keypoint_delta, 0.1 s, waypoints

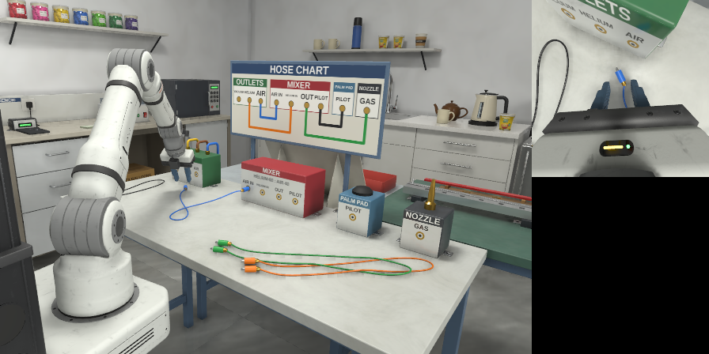R -300 397 1397, 7 90 42, 99 0 -17, 37. Base. Camera 450, 1 27 96, 100 -2 0

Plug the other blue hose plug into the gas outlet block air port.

R500502502 B500500499
